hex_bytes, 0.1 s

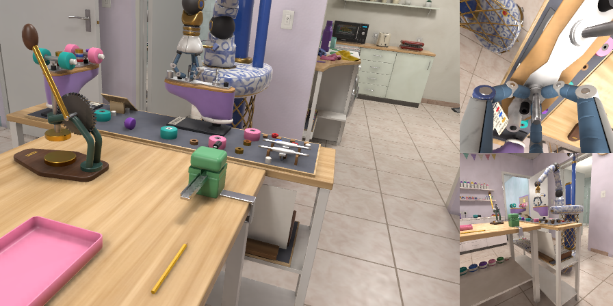R -121 279 1312, 0 100 -3, -23 -3 -97, 21, tips 0 -19 132, 16 8 132, -15 8 132. Base. Camera 1246, 4 39 92, 100 -10 0

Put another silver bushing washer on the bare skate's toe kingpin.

800800800800800800D588007F380280E80E8017F480E800800800800
